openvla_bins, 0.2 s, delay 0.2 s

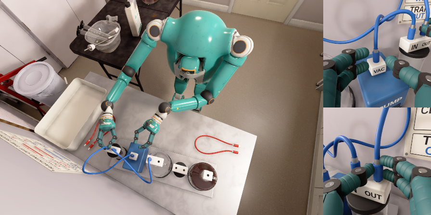R -289 204 836, 13 90 -41, -99 15 2, 7, tips 0 -11 144, 12 11 146, -12 13 146. L -121 192 835, -60 80 -10, -76 -52 39, 23, tips 0 21 146, 12 -19 146, -12 -19 147. Base. Camera 1006, -10 -41 -90

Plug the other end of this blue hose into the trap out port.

128 129 130 128 128 128 0 128 128 128 128 128 128 128 128 128 128 128 128 128 128 128 47 128 128 128 128 128 128 128 128 128 128 128 128
